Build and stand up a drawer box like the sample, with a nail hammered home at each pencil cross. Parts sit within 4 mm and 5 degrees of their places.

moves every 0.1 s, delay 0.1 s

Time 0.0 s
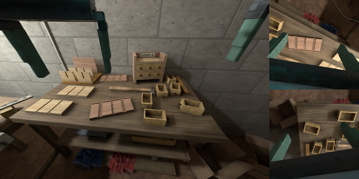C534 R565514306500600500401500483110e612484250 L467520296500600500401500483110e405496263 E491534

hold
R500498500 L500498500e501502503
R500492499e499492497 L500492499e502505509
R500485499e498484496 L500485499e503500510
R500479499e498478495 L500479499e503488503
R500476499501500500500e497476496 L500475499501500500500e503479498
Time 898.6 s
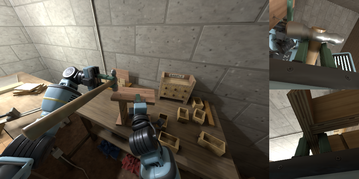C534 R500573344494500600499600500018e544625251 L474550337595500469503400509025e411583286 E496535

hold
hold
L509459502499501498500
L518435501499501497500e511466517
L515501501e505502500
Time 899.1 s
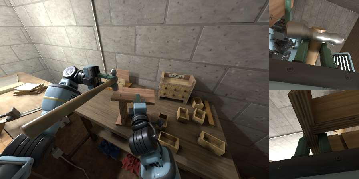C534 R500573344494500600500600500018e545625250 L477538337595498468501400510025e414575290 E496535

L505595504e500550477
L498559505e499533485
L498442502e500470514
L502433503
L502522500
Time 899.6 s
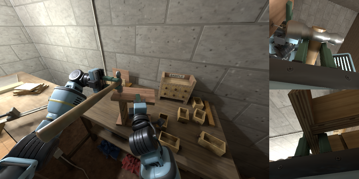C534 R500572344494500600500600500018e545625250 L479538337595497468500400509025e414576290 E496535

L499590503499499499500
L497515504e499508496
L501423503e498453521
L502458502e498475511
L501564501e499532484
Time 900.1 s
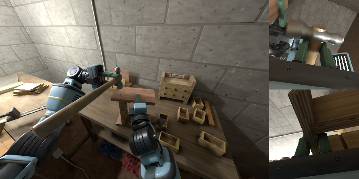C534 R500573344494500600500600500018e545625250 L479535337595498468500400508025e414577290 E496535

L498585504
L498503502
L503471503
L502472503
hold
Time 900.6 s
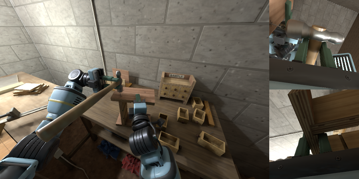C534 R500573344494500600500600500018e544625251 L479547337595498469501400509025e414583287 E496535

L499499502
hold
L499498502
L491490502500500501500
L483478502500500502500
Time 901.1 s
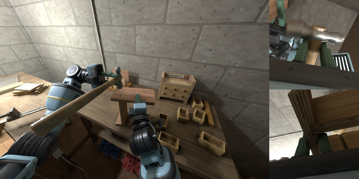C534 R500573344494500600500600500018e545625251 L479546337595498469501400509025e413582288 E496535

L486468501500500502500
L495472501e496481507
L500533503e496515492
L500604505e498551476
L499569504e500535484
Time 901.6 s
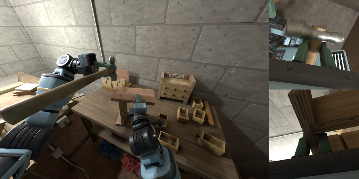C534 R500573344494500600500600500018e544626251 L474548337595501469504400508025e411586285 E496534

L500453501e500477512
L502423502
L501510501
L499591503e500545478
L498527503e499515493
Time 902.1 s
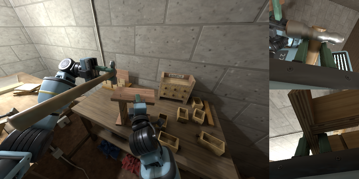C534 R500573344494500600500600500018e544626251 L474554337595501469504400509025e411588284 E496534

L500419502e500457521
L502448502e500472514
L501559501e500528486
L498583504e500542480
L498478503e500490506
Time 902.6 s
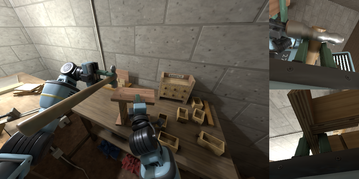C534 R500573344494500600500600500018e545625251 L474559337595500468503400509025e411588284 E496534

L502418502e500456522
L502485500e500492504
L500588503e500542479
L498550504e500526488
L499432502e501466517
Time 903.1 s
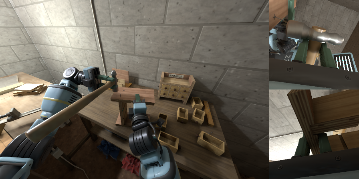C534 R500573344494500600501600500018e545626251 L474559336595497468500400508026e412588284 E496535

L502434502
L502534500
L499590504e500545478
L498503503e499501499
L501417502e499454522
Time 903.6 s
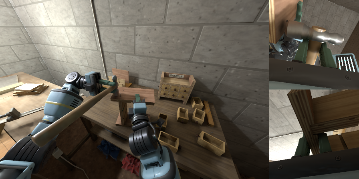C534 R500573344494500600501600500018e545625251 L474559337595498468501400508025e412586285 E496535

L502467501e500482509
L500578502e500537482
L497568504
L498454502
L502424502
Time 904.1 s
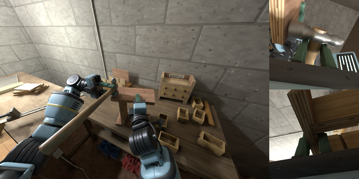C534 R500573344494500600500600500018e545626251 L474557337595499469502400509025e412584286 E496535

L502509501e498503498
L499592504e497544478
L497527504e499514493
L501420502e501457520
L503449501e500473513
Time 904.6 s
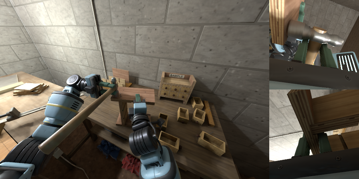C534 R500573344494500600501600500018e545625251 L474551337595499469502400509025e412580288 E496535

L501559501e499529486
L497582504
L498477502
L503419502
L502487501e498491503
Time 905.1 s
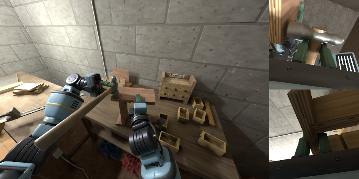C534 R500573344494500600501600500018e545625250 L474545337595499468502400509025e412578288 E496535

L499587503e497540478
L497564504
L499474501
L503462502
L501477501
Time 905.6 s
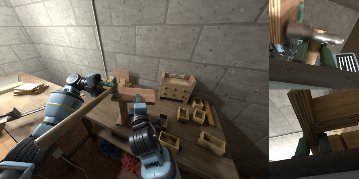C534 R500573344494500600500600500018e545625251 L474551337595500469503400509025e411583286 E496535

hold
hold
hold
L511461502
L519438501e510465518
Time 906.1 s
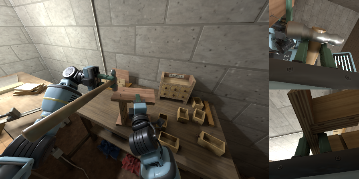C534 R500573344494500600500600500018e545626251 L475549337595500469503401509025e413581288 E496535

L516503500e504500501
L506596503e499549478
R499518504 L498559504
L498442502
L502432503
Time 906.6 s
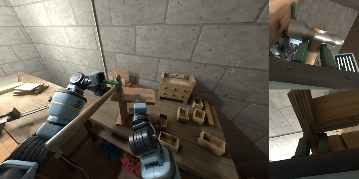C534 R501573344494500600501600500018e545626251 L480552337595499469502400509025e415582288 E496534

L501522500501500501500e498509495
L499590503e497546478
L497514503e499508497
L501421502e501454522
L502458502e500475512
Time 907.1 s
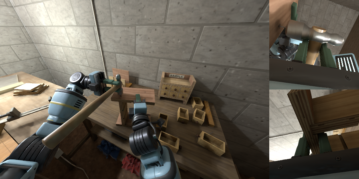C534 R501573344494500600501600500018e545626251 L480547337595499469502400509025e414578289 E496535

L501568501e499534483
L498574504e499541482
L498466502e501483509
L502424502e501455521
L502495500e500495502
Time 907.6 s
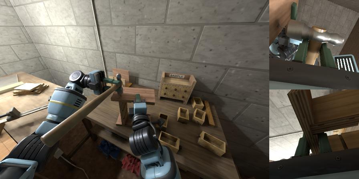C534 R500573344494500600501600500018e545625250 L480542337595499468502400509025e414576290 E496535

L500591503e499547478
L497560504
L499474501
L503466503
L501478501
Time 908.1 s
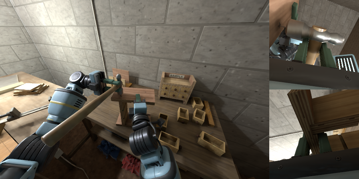C534 R500573344494500600501600500018e545625251 L480549337595500469503400509025e414582287 E496535

hold
hold
hold
L500464500499501500500
L498444498499501501500e498467513
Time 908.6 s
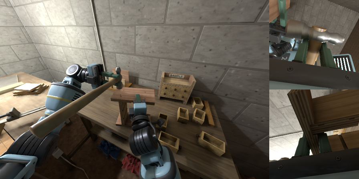C534 R500573344494500600501600500018e545625251 L480546337595500469503400509025e415580289 E496535

L499506499e494502497
L499595503499499500500e496551476
L499567504e500537483
L500455501e501476511
L502418501e501452522
